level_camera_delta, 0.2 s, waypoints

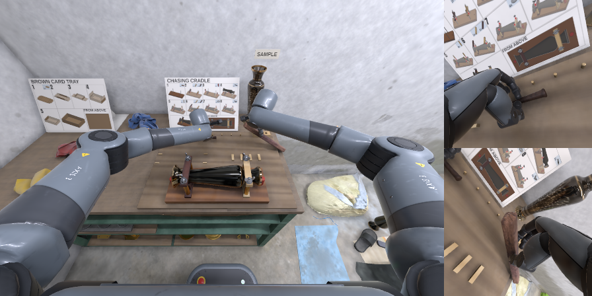R 186 478 554, 29 95 -13, -7 15 99, 26, tips 17 26 123, 26 72 125, 6 65 123, -14 61 120. L -95 574 609, 8 100 -6, 30 -8 -95, 0, tips 17 -35 108, 24 -52 109, 6 -45 64, -14 -43 57. Base. Head 0 47. Camera 604, 0 73 68, 100 0 0

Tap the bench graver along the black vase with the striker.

R500499500500500500485t504526491i498479494m500498499r500500500 L500502501501503496501t504486494i499518483m500500500r500500500 B500500500
